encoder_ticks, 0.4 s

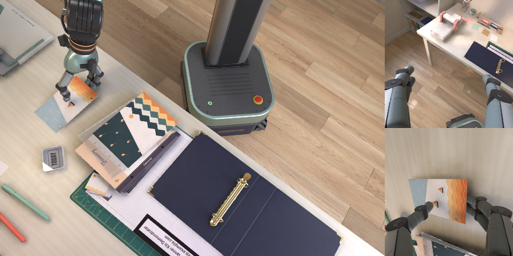R joints -16 47 77 35 -51 -134, 364 -604 779, 22 -25 -94, -63 71 -33, 60, tips 0 -39 146, 12 39 146, -12 39 146. L joints 19 15 102 30 -80 85, 633 246 1048, 63 -27 -73, -25 -96 14, 126, tips 0 75 145, 12 -74 147, -12 -74 147. Torso joints 817. Camera 847 -443 1552, -40 15 -90, 13 98 11
1871,2583,2923,2451,1463,522,60,0,-39,146,12,39,146,-12,39,146,2263,2217,3214,2387,1139,3012,126,0,75,145,12,-74,147,-12,-74,147,817

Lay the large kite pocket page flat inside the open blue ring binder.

1944,2580,2843,2544,1394,411,61,0,-39,146,12,38,146,-12,39,146,2263,2217,3214,2387,1139,3012,126,0,75,145,12,-74,147,-12,-74,147,817
